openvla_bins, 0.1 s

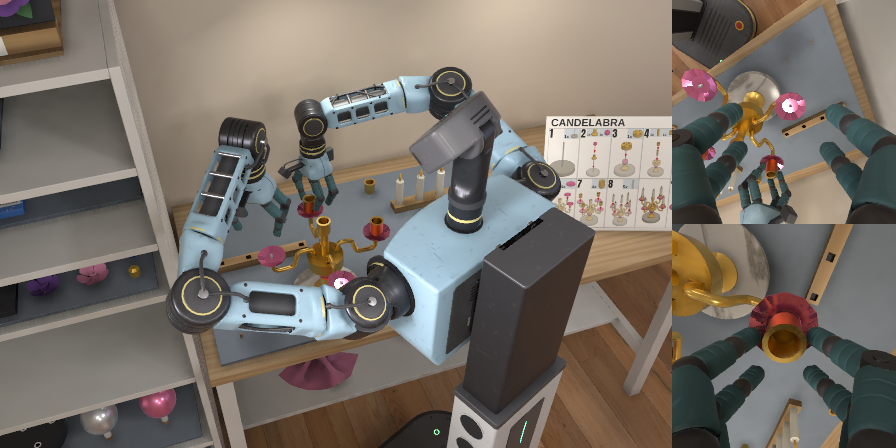R -48 -62 1644, 3 75 66, -60 -51 61, 35, tips 19 -26 131, 19 26 131, -19 25 131, -19 -25 131. L -152 -6 1375, 5 66 75, -97 -14 19, 65, tips 18 40 131, 19 -41 131, -19 -40 131, -19 40 131. Base. Camera 1285, -3 -73 -68

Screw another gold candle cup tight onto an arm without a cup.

125 127 129 127 95 100 79 128 128 128 128 128 128 128 128 128 128 128 128 128 128 128 128 128 128 149 128 128 128 128 128 128 128 128 128 128 128 128 128 128 128
